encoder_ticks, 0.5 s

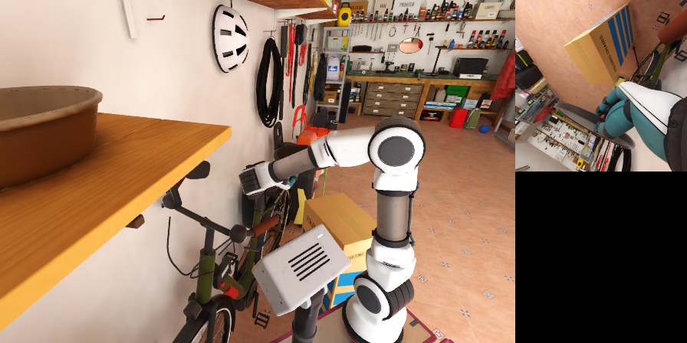R joints -4 4 35 119 -69 91 -54, 683 -69 1242, 42 -85 30, 14 -27 -95, 4, tips 16 37 124, 24 55 125, 4 56 124, -12 55 122. Camera 22 412 1666, 79 -39 -48, -45 -89 -1
2003,2098,2447,3406,1261,3082,1430,4,16,37,124,24,55,125,4,56,124,-12,55,122

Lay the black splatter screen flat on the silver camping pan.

1935,1842,2439,3413,1297,2890,1155,0,18,64,111,20,39,117,4,53,122,-12,51,120
